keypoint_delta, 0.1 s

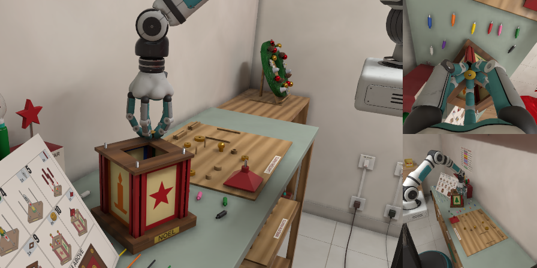R -104 322 889, 0 100 0, 43 0 -90, 22, tips 0 -19 147, 18 -6 147, 11 15 146, -11 16 147, -18 -6 147. Base. Camera 526, 2 34 94, 100 -6 0

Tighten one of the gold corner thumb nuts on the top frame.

R500501500519501486483501513t500513492i483506489m487483488r510485488l518506488 B500500500
